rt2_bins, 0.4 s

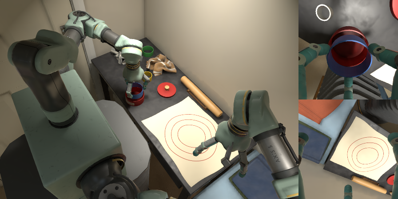R 387 -234 1092, 0 0 -100, 0 100 0, 142, tips 0 -82 147, 71 41 147, -71 41 147. L 355 257 921, 0 -1 -100, 93 -38 0, 74, tips 0 47 146, 38 -22 146, -39 -22 146. Base. Camera 32 -342 1732, 34 50 -80, 84 -55 2

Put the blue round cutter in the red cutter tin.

0 128 128 128 128 128 128 0 128 128 128 128 128 128 128 128 128 128 128 116 129 128 128 148 128 128 128 128 128 128 128 128 128 128 128 128
